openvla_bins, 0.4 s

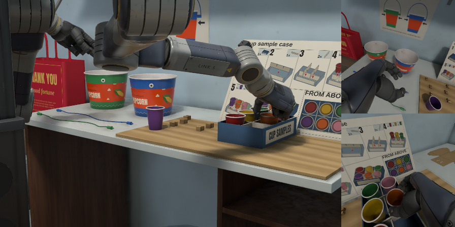R 267 1 1248, -7 62 78, 99 -4 12, 35, tips 15 11 125, 15 79 126, 6 44 71, -10 40 63, -22 39 57. L -232 -185 1434, 71 70 8, -8 19 -98, 28, tips 15 -25 124, 23 -68 126, 7 -69 125, -10 -40 66, -21 -39 59. Base. Camera 319, -1 -98 -19

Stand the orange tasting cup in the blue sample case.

128 129 128 128 128 128 122 128 119 128 128 138 128 128 128 128 128 128 128 128 128 128 128 128 128 128 128 128 74 128 128 128 128 128 128 128 128 128 128 128 128 128 128 128 128 128 128
